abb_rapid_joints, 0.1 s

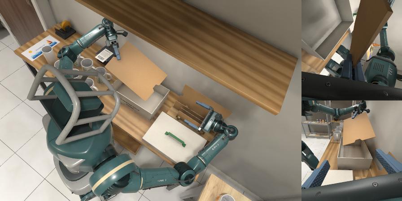R joints 66 29 -36 49 -53 103 -97, 549 -167 271, -26 94 -21, 90 32 30, 110. L joints 51 64 -27 78 -47 111 2, 414 345 280, -20 -85 -49, -29 -42 86, 2. Torso joints 383. Base. Camera 21 -345 1149, 38 35 -86, 80 -59 11
T_ROB_R: MoveAbsJ [65.6,29.4,-36.4,49.4,-53.2,103.4,-97.0], vmax, fine, tool0;
T_ROB_R: g_MoveTo 110.0;
T_ROB_L: MoveAbsJ [50.8,64.2,-27.4,77.6,-47.0,110.8,2.1], vmax, fine, tool0;
T_ROB_L: g_MoveTo 2.4;
Set_torso [383.3];
Set_base [0.0,0.0,0.0];

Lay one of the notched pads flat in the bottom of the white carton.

T_ROB_L: MoveAbsJ [48.3,64.2,-28.6,79.9,-49.3,108.9,1.1], vmax, fine, tool0;
T_ROB_L: g_MoveTo 0.3;
Set_base [-0.2,-0.1,0.0];
